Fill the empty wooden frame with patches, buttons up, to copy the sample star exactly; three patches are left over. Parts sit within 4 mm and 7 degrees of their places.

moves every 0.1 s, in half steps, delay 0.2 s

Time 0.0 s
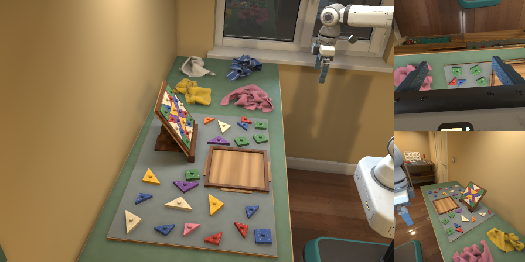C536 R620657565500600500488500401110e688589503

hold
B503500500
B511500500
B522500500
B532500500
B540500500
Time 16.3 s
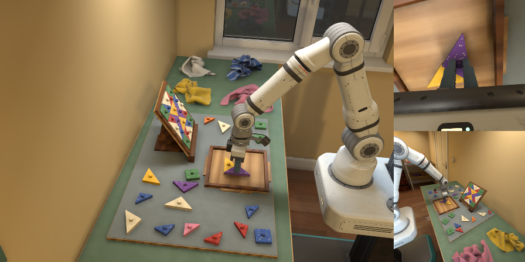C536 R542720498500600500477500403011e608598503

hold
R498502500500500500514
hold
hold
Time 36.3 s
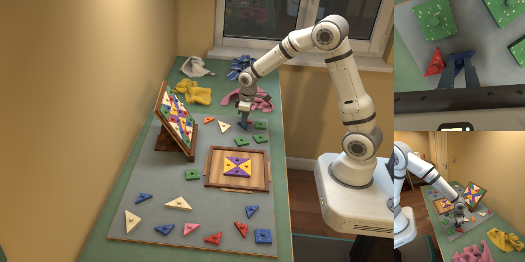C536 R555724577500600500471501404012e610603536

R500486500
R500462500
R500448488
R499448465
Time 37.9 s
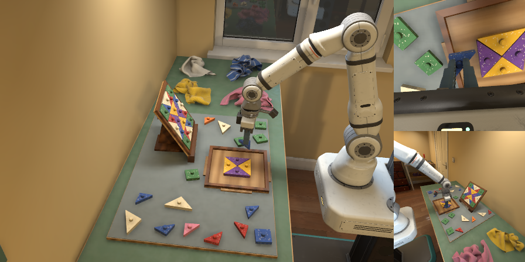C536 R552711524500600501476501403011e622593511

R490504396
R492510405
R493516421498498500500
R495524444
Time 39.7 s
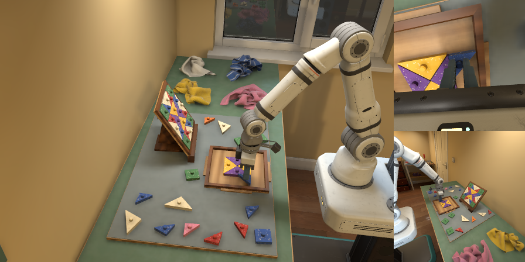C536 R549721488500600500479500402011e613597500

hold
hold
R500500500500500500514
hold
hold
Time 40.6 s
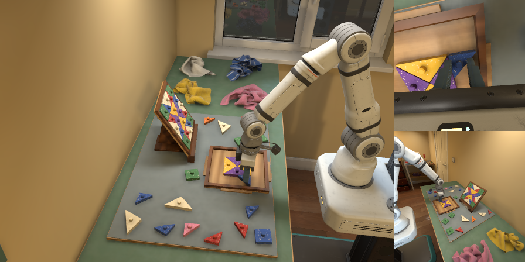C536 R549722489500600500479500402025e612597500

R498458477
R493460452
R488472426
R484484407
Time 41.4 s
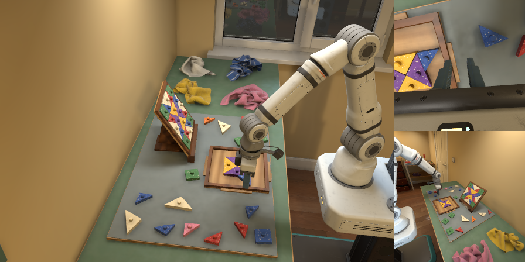C536 R546712468500600501479501402025e615597493

R483508399
R485514409
R489522433
R492526456
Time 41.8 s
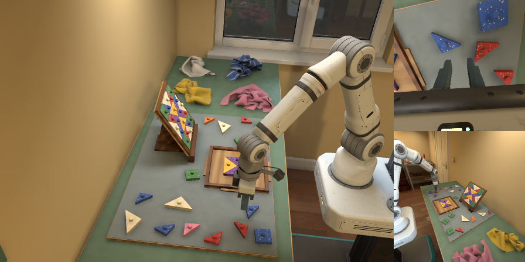C536 R542713445500600501479501402025e608601483

R496518479
hold
R500500500
hold
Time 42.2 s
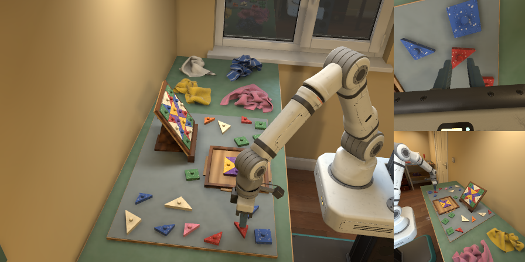C536 R541717434500600501479501402025e604606476

hold
R500518502
R500532502
R500532502
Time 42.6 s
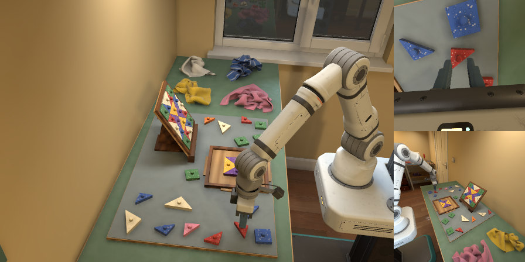C536 R541717434500600500479500402025e604606476

R500520502
R500510500
R500504500
hold
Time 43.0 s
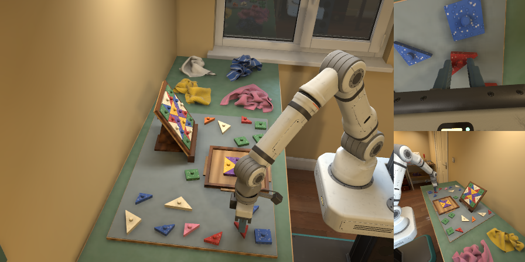C536 R541723435500600500479500402025e602608475

hold
hold
R500500500500500500482
hold
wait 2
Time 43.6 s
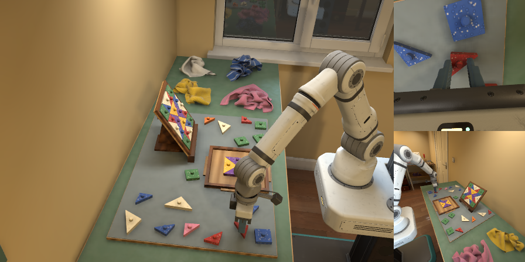C536 R541724435500600500479500402025e601608475

hold
hold
R500496500
R500474500
R499452504
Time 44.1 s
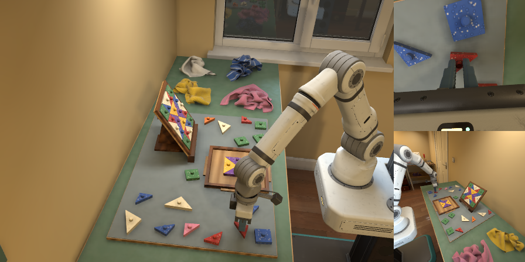C536 R541724435500600500479500402011e601608475

R498446522
R494454544500498500500
R491470566500494500500
R488482583500492500500
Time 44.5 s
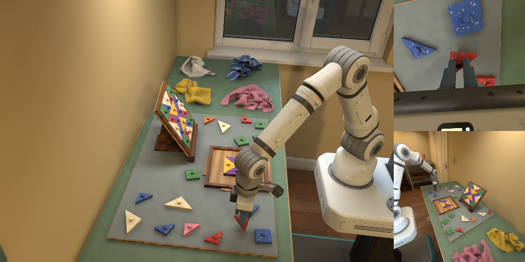C536 R540716436500600500479500402011e605605478

R485490595500492500500
R485496599502492500500
R484498601502492500500
R484498601502492500500
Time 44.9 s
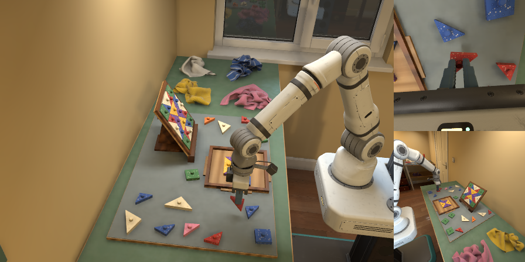C536 R538711453500600499484499401011e607601486

R484500601502492500500
R484500601502492500500
R484500601500492500500
R484500601500492500500
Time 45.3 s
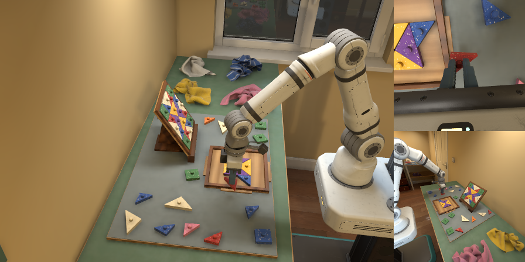C536 R534711475500600500491500400011e608599495

R484500601502492500500
R485502599502492498500
R486508591502492498500
R488512581502494500500
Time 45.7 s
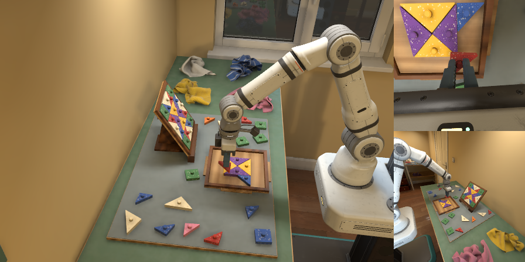C536 R530711497500600500497500400011e606600503

R492518560500496500500
R494524540500496500500
R496518520
R499506506
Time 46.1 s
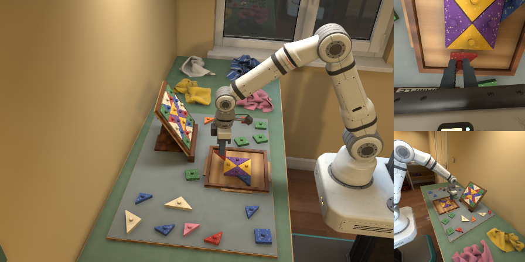C536 R527713514500600500501500400011e603601510

hold
hold
hold
hold
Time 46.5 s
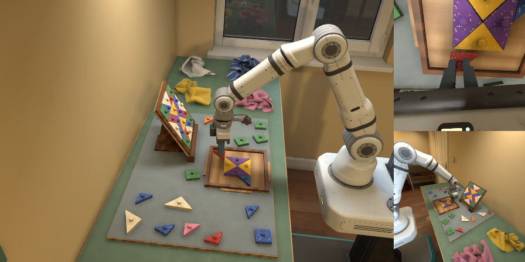C536 R527716516500600500503500400011e601602511

R498510500
R498522498
R498526498
R500522498
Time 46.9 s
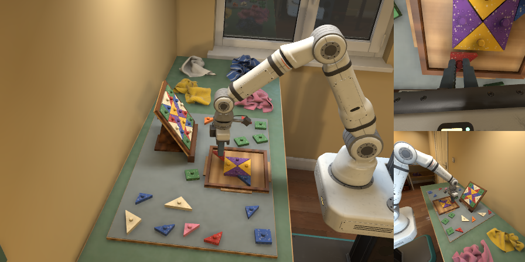C536 R527717516500600500503500400011e600603511

R502516500
R502512500
R502506500
hold
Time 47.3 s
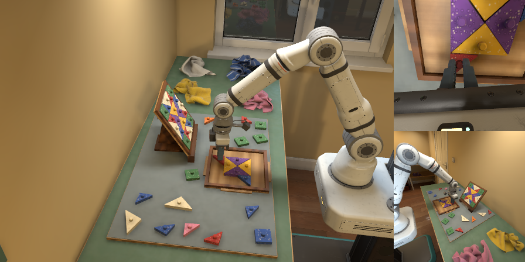C536 R527722516500600500503500400011e598604511

hold
R500500500500500500514
hold
hold
hold
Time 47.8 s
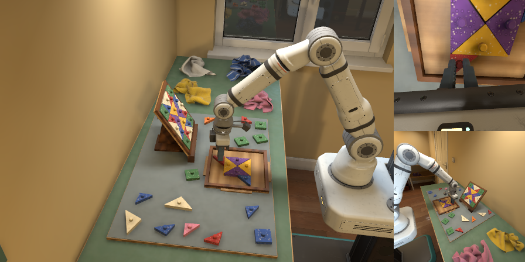C536 R527722516500600500503500400012e598604511

R500496500
R500482500
R502466502
R510458520
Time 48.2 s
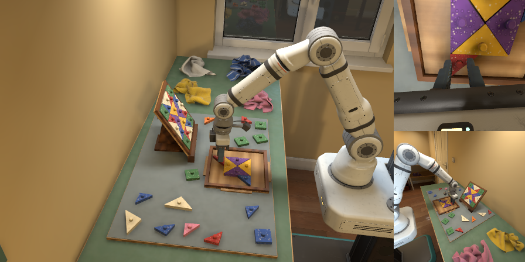C536 R527722516500600500503500400025e598604511

R520458543500502500500
R532470567
R538482585500502500500
R543492594
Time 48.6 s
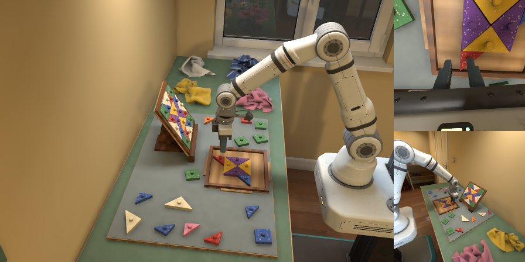C536 R529713522500600500502500400025e603601512

R544496598500502500500
R544498598502504498500
R546500599502504498500
R546500599
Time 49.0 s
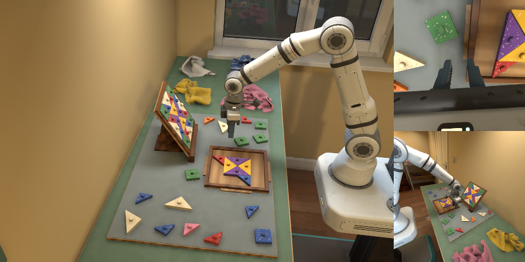C536 R538712543499600499500499400025e609599519

R546500601500502500500
R546500601
R546502599502504498500
R541508592
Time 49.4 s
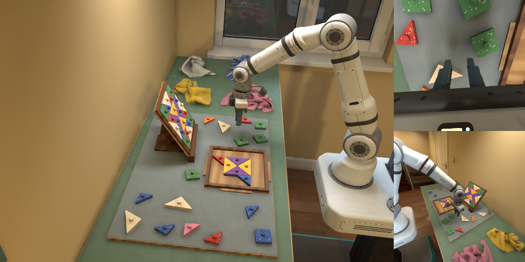C536 R548712565500600499498499400025e613599527

R535514580500502500500
R527524560
R519526540
R508518520
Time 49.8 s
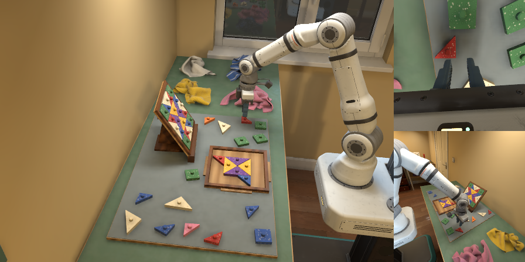C536 R556714583500600499496499400025e614601535

hold
R500500500
hold
hold
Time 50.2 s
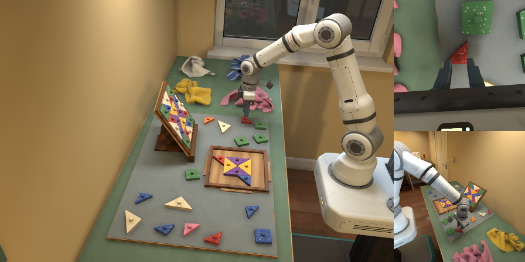C536 R558717587500600500497500400025e613602539

R500518500
R500534500
R500532500
R500520500
R500510498
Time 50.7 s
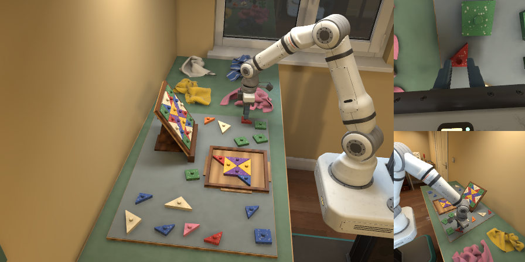C536 R558721587500600500497500400025e612604540

hold
R500500500
hold
hold
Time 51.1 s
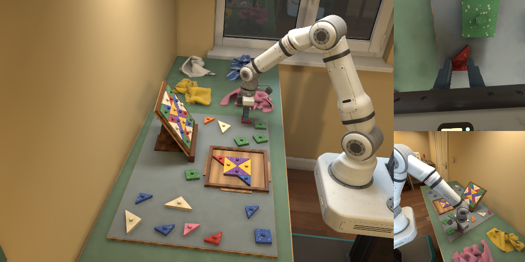C536 R557724587500600500496500400025e611604541

R500500500502502500482
hold
R500500500500500500500
hold
hold
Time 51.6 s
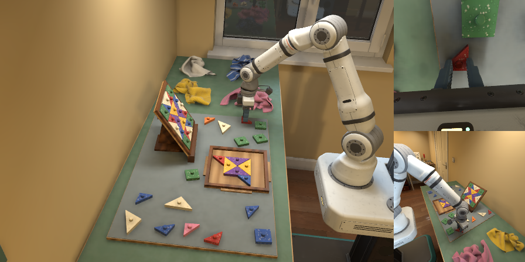C536 R557724587500600501496501400018e611604541

hold
R500496500
R500474500
R501452496
R501446476
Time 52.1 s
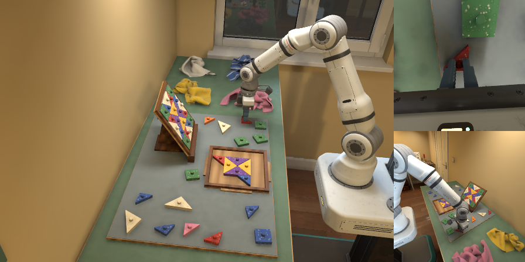C536 R557724587500600500496500400012e611604541

R499452453
R500468427
R500482406
R498492394
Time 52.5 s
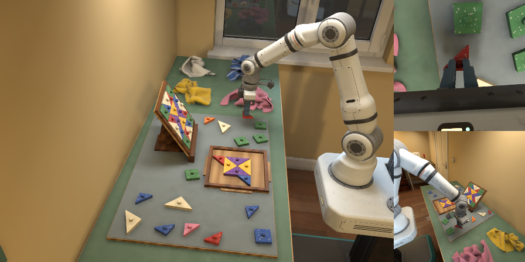C536 R557713582500600501496501400012e616600535

R499496390
R500498388
R500498388
R500500388
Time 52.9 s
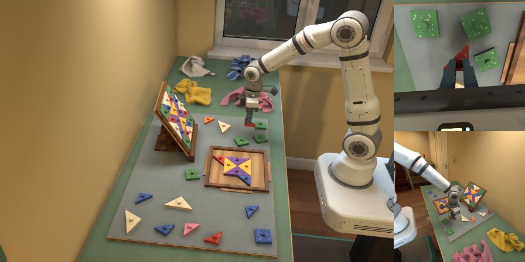C536 R558711560500600501496501400012e621595523

R500500388
R500500388
R498500385
R498500385
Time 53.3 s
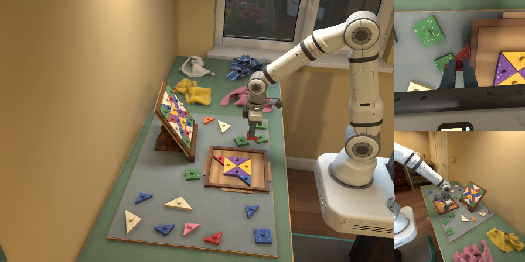C536 R558711536500600501496501400012e626593514

R500502388
R498506398
R498512408
R499522431
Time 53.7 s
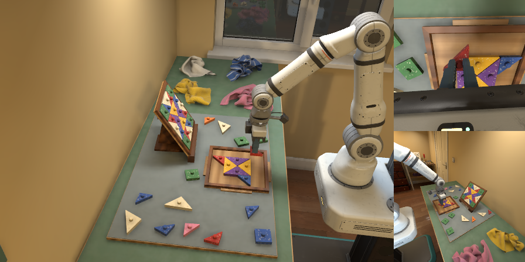C536 R559711512500600501496501400012e629592507

R499526453
R498518477
hold
hold
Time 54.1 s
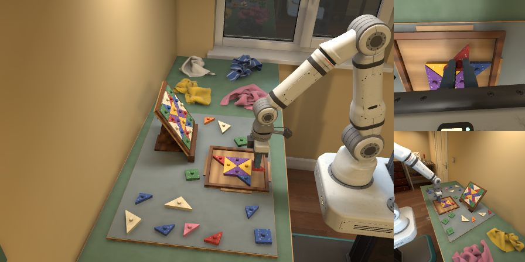C536 R559715497500600501496501400012e625592504

hold
hold
R500512502
R502524502
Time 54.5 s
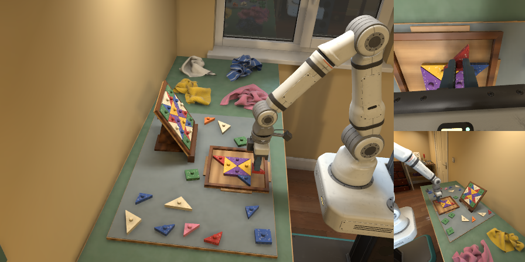C536 R559716496500600500496500400012e625593503

R500528502
R498522502
R498516502
R500512500
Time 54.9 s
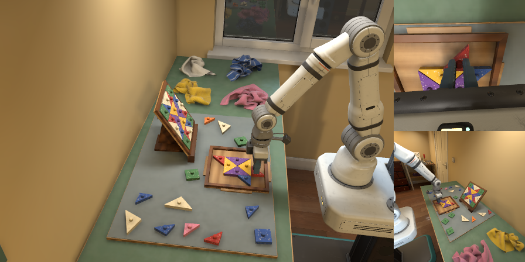C536 R559720496500600500496500400012e622594503

R500506500
hold
hold
R500502500500500500514
hold
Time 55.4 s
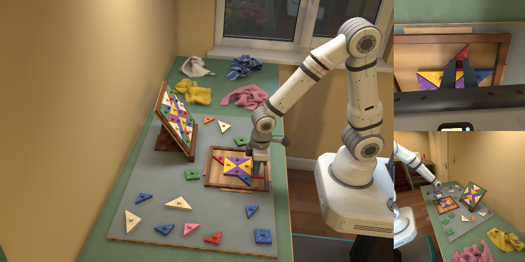C536 R558722496500600500496500400012e619594503

hold
hold
R500490500
R500472500
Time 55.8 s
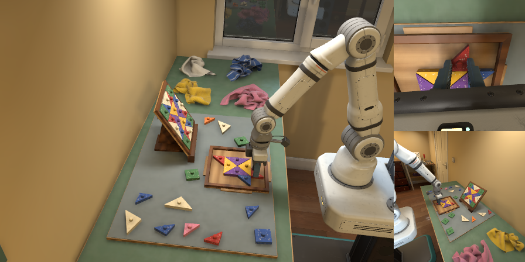C536 R558723496500600500496500400025e619594503

R496460491
R485456473
R471464451
R462476433
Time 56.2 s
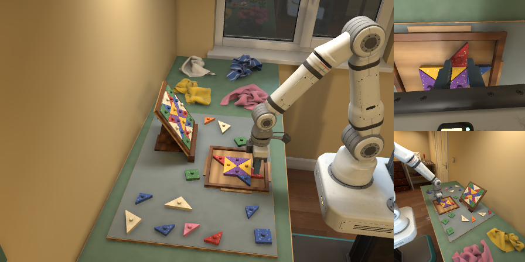C536 R558718495500600500496500400026e623593503

R456488422
R451494415
R452498413
R452500411
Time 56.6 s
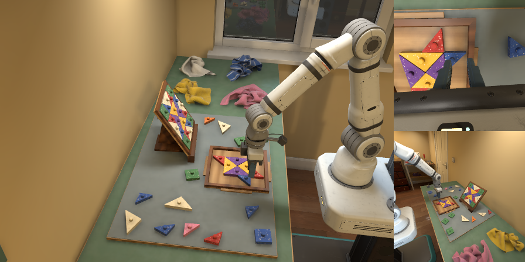C536 R551712482500600501496501400026e620594499

R452500413
R450500413
R450500413
R452500413
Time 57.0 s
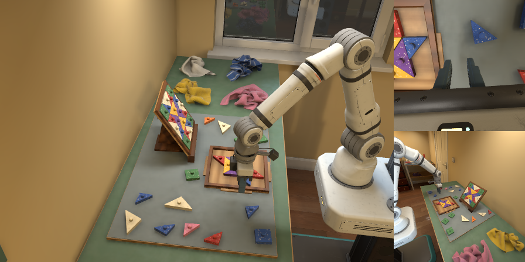C536 R540712463500600501496501400026e610599491

R452502413
R452502413
R453506417
R458510424
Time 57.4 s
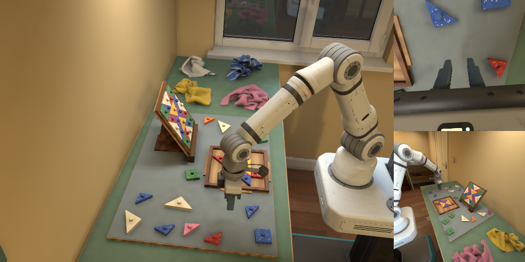C536 R530712444500600501496501400026e600606481

R465518438
R476526457
R487524475
R494512491
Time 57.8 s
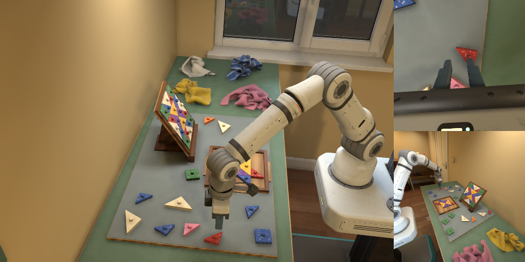C536 R521714427501600501496501400026e592616471

R498502498
hold
hold
R502516500
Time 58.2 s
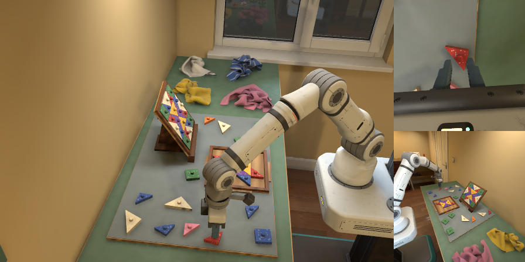C536 R519717424500600500496500400026e589619469

R500532500
R500532500
R500522500
hold
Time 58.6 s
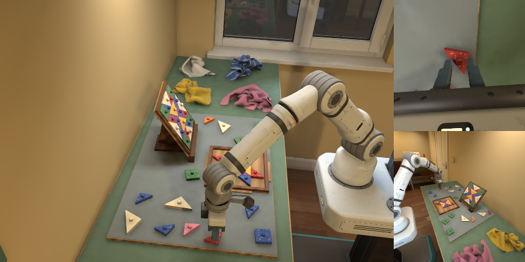C536 R519722424500600500496500400026e589620468

R500502500
hold
R500500500
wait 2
R500500500500500500482
hold
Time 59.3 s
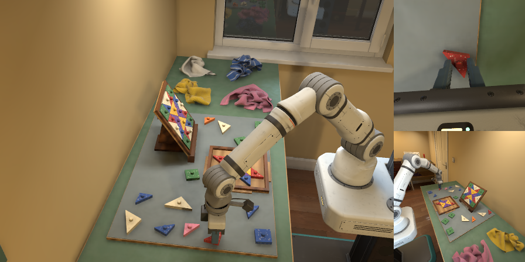C536 R519724424500600500496500400026e588621468

hold
hold
hold
hold
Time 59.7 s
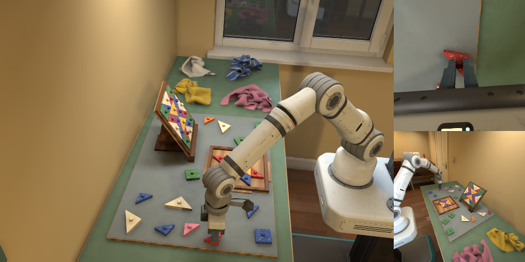C536 R519724424500600500496500400012e588621468

R500486500
R500462500
R506446511
R514448533500498500500
R521462559500496500500
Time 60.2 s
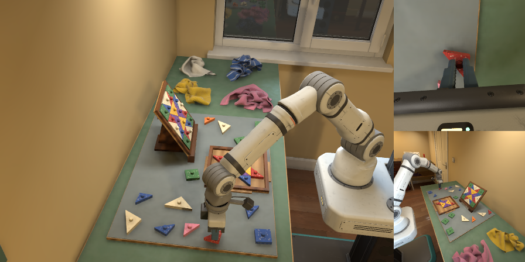C536 R519720424500600500496500400011e589620468

R529476581500496500500
R535488594500496500500
R537494601502494498500
R538496605502494498500
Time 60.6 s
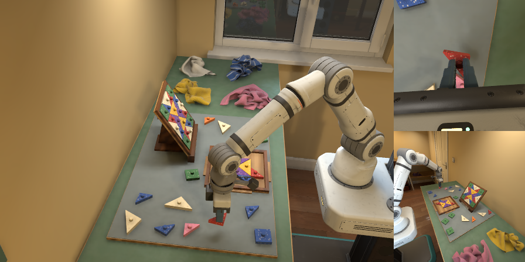C536 R523712436500600500498500400011e595611476

R538498605500494500500
R538498607500494500500
R538498605502494498500
R537500605502494498500
